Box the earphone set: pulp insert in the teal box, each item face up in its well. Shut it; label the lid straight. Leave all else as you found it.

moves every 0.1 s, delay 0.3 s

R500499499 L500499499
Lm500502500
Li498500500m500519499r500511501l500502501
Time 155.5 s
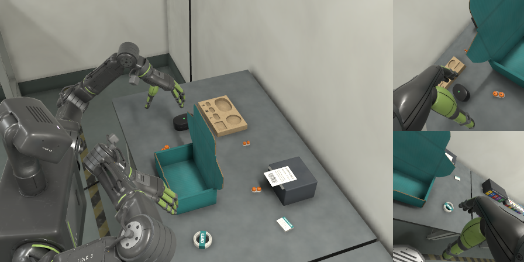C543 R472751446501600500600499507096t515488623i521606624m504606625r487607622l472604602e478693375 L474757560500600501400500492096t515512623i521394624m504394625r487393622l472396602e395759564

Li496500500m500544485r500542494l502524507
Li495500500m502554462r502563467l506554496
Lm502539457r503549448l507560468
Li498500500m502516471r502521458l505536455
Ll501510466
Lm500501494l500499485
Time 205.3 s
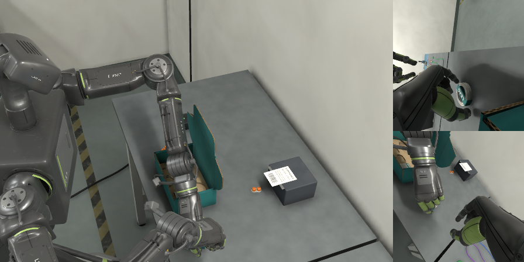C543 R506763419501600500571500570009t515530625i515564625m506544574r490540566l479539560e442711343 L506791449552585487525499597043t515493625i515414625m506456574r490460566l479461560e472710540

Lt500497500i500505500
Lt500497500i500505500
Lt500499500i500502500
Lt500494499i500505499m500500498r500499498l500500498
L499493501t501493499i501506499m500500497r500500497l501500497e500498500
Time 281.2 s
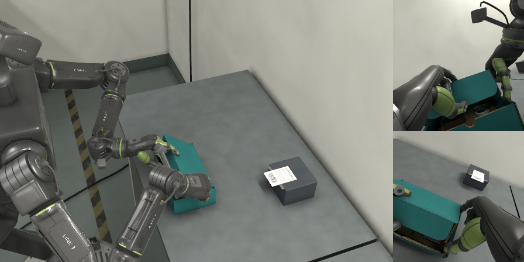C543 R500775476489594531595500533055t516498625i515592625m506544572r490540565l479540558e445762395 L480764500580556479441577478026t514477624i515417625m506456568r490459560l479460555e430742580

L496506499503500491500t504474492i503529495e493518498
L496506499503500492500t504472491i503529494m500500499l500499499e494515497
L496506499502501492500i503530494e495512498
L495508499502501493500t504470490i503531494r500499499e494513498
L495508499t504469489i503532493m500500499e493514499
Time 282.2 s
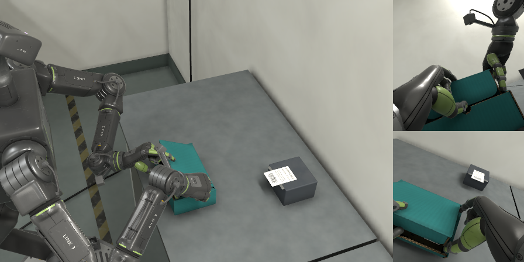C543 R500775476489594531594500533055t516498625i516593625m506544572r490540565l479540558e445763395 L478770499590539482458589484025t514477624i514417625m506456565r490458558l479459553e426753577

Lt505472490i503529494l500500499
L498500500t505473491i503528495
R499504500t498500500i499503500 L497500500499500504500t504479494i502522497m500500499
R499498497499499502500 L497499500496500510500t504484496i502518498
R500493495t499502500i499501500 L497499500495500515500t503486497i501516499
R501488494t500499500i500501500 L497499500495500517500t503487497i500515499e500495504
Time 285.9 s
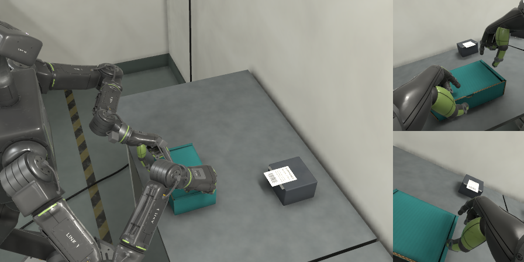C543 R506768479501595531594488532040t515509625i515583625m506544574r490540566l478539559e448762397 L472771505535588467409523466025t515481625i515428625m506456574r490460566l479461560e423748586

R515491517502502483500t500509500i500495500 L494493552506500506500
R514491517502501483500t500510500i500495500 L494493552506500506500
R513492517503501483500t501509498i501489497m500500499r500500499l500500499 L493494552506499506500
R514492517503502484500t500503500i500497500m499500500r499500500l500499500 L493494552506499506500
R516491518503502484500t501510497i501491497m500500499r500500499l501500500 L494495552506499506500
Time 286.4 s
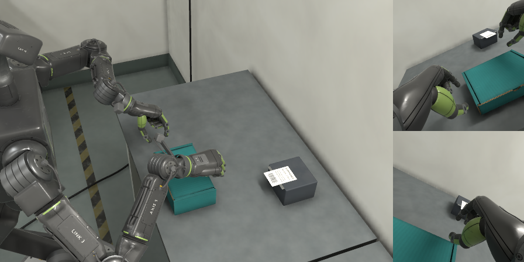C543 R516763489532588534586458529017t515524625i515567626m506544574r490540566l478539559e449767405 L469766534525594477407516468026t515481625i515425625m506456574r490460566l479461560e409736607

R518490520503502483500t499499500i499504501m500500501r500500501 L494495552506499506500e464482516
R520489522503502483500 L494494551507499506500e466482514
R521489522503501484500t499496502 L493495551507498507500
R519490520502501486500 L493496551507498508500
R513492515502501490500 L494495547507499507500
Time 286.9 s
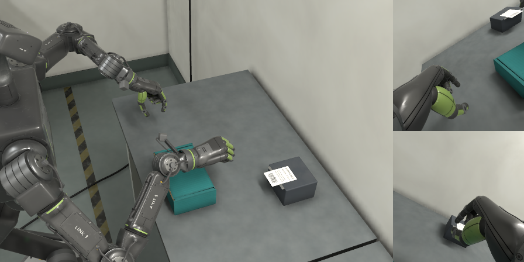C543 R527757500558573537570432524005t515532623i516561624m506543574r490540566l479539559e448773416 L465764563513598488406509467026t515481625i515425625m506456574r490460566l479461560e388727619

R506496507 L494496539506499506500
R501498500 L496497526504499504500
L498498511502500502500
hold
hold
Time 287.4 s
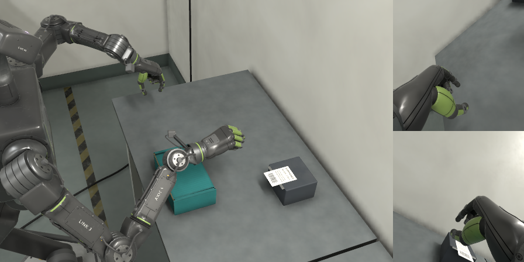C543 R534754509570560538557421521009t514530625i515564625m506544575r490540566l479539559e448777428 L461762589501600500406501465026t515481625i515425625m506456574r490460566l479461560e374721622

hold
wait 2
R500499497 L499498497
L499498496
hold
hold
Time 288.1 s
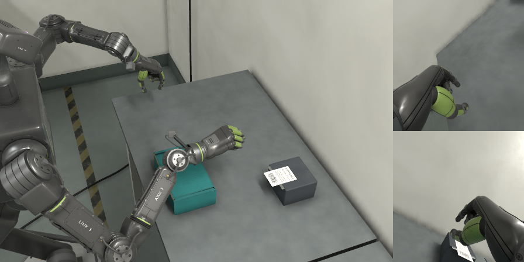C543 R534754508570560538557420521009t515530625i515564625m506544575r490540566l479539559e448777428 L461762591500600501406500466026t515481625i515425625m506456574r490460566l479461560e373721623

hold
B500495500
B499482500
B498467500
R501499492 B497456500
B497453500
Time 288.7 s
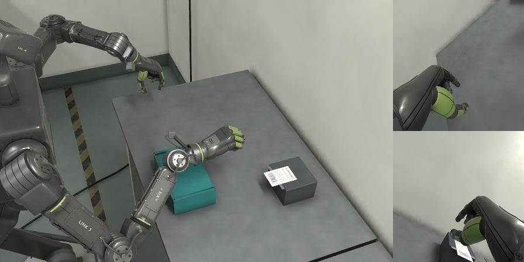C543 R535754508570560538557421521009t515530625i515564625m506544575r490540566l479539559e448777427 L461762590500600500406500466026t515481625i515425625m506456574r490460566l479461560e374721622

B497459500
B498472501
B499488501
hold
hold
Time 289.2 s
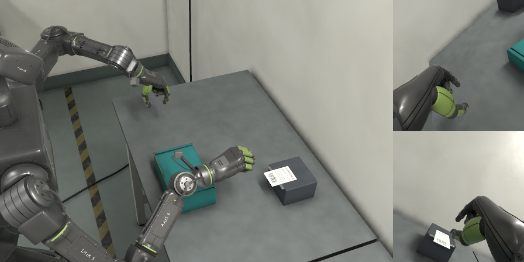C543 R541754484570560539557420520009t514530625i515564625m506544575r490540566l479539559e453777405 L467761566499600501406500466026t515481625i515425625m506456574r490460566l479461560e380721601

hold
hold
hold
hold
hold
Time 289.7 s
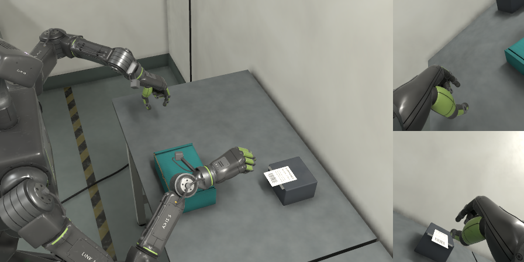C543 R541753485570560538557421521009t514530625i515564625m506544575r490540566l479539559e454777403 L467762567500600500406500465026t515481625i515425625m506456574r490460566l479461560e379721598

hold
hold
R506512501 L503499494500508499500
R513525504 L507500488500516499500
R518536506 L508501487500518498500
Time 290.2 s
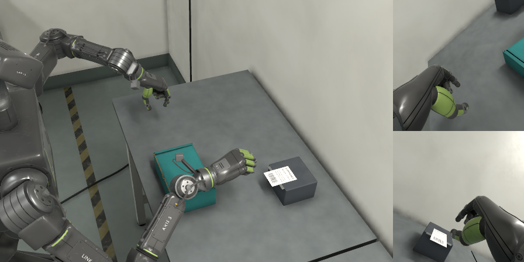C543 R541754484570560538557421521009t514530625i515564625m506544575r490540566l479539559e454777403 L467762566500600501406500465026t515481625i515425625m506456574r490460566l479461560e380721598

R521540507 L508501487500518498500
R518536507 L507501487500518498500
R513527505 L507500487500518498500
R507515502 L507500488500518498500
L507500487500518498500
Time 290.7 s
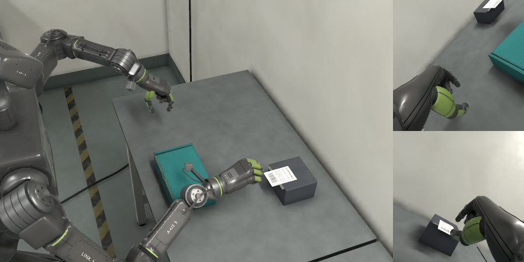C543 R549768487570560538557421521009t514530625i515564625m506544575r490540566l479539559e451780409 L471763561501600501400502490026t515481625i515425625m506456574r490460566l479461560e380722598

L508500487500518498500
L508501488500518498500
L507501489499518498500
L507501488499518499500
L507501488499518499500
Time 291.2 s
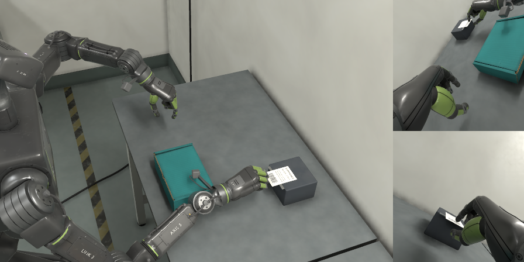C543 R553776488570560538557420521009t514530625i515564625m506544575r490540566l479539559e450781414 L475764554504600500403504525026t515481625i515425625m506456574r490460566l479461560e384723597

L507501488499518498500e515501496
L507500488499518498500
L508500488500518499500
L508501487499518499500
L508501487499518499500
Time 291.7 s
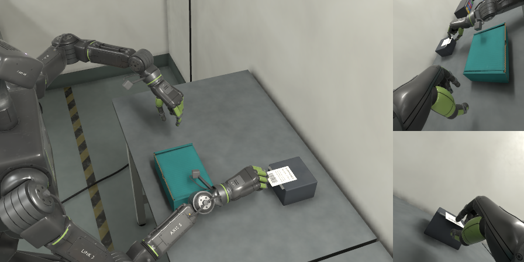C543 R553776488570560538557421521009t514530625i515564625m506544575r490540566l479539559e450781414 L480765548506600496418507557026t515481625i515425625m506456574r490460566l479461560e390725596

L507501488499519499500
L507500488499517498500
L504500492499510499500
hold
hold
